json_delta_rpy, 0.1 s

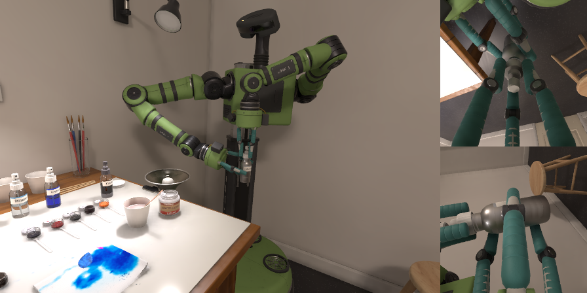R 315 -133 90, 57 78 -24, 28 -47 -84, 50. L 322 -137 152, 1 1 -100, -74 68 0, 24. Camera 1050 -419 353, -94 24 -23, 24 97 5

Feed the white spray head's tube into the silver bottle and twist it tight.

{"right": {"grip": 0.12}, "left": {"position": {"x": 0.0, "y": 0.1, "z": -1.8}, "grip": 0.00}}
